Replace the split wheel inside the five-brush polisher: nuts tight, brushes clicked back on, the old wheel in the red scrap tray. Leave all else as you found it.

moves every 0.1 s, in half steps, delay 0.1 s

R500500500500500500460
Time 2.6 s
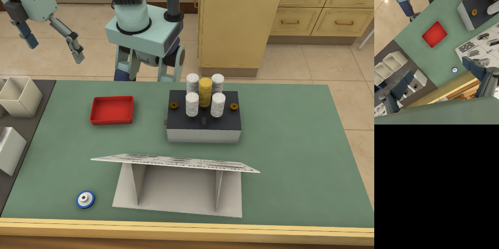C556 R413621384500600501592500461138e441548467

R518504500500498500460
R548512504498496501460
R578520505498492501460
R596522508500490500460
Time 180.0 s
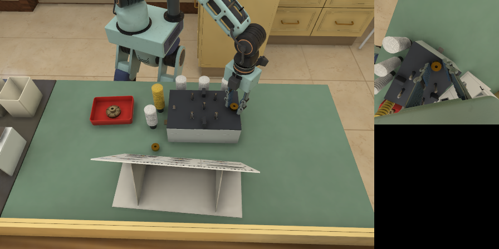C556 R542687393500600500581500442038e479573436

R500500500500384500500
R500500500500384500500e473514471
R499502498500382500500
R499502498500384500500
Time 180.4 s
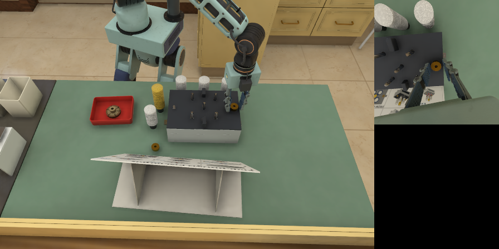C556 R542687393500600500596500527038e474575430

R500500500500384503500
R500500500500384503500
R500500500500384500500e475522471
R500502500500382500500
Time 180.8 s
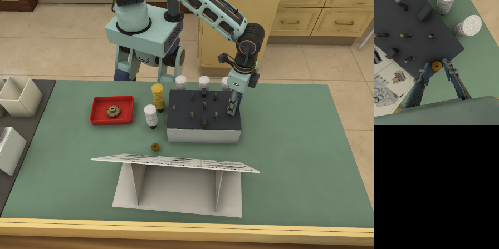C556 R542687393500600500539500592038e469579425

R498502501501384502500
R500500500501386502500
R499500498500384500500
R500502500500386500500e480528473
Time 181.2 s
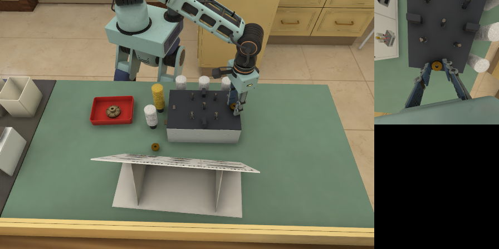C556 R542687393500600500454500589038e465584419

R500502500500404500500
R500500500500430500477
R500500500500462500500
R500500500
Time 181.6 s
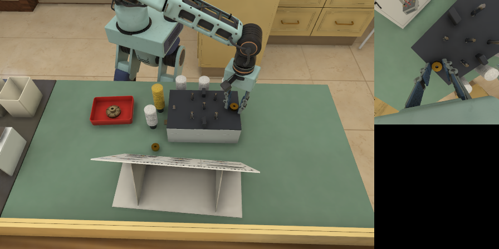C556 R542687393500600500410500543034e461588415

hold
hold
hold
hold
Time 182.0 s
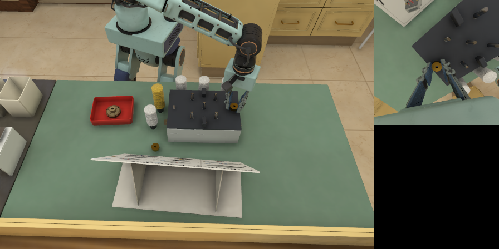C556 R541687393500600500409500541027e461589415

hold
R500500500500542500500
R500500500500582500500
R503500500500596500500e514482517
R503500500500596500500
